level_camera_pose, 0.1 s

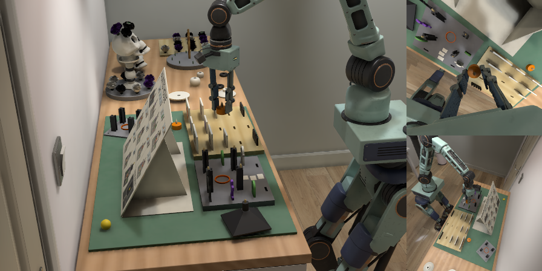R 31 709 1689, -1 100 1, -83 -1 56, 35. Base. Camera 918, -2 43 90, 100 4 0
R508677672499600501417499556035 B500500500

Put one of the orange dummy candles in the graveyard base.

R508682660499600501415499552030
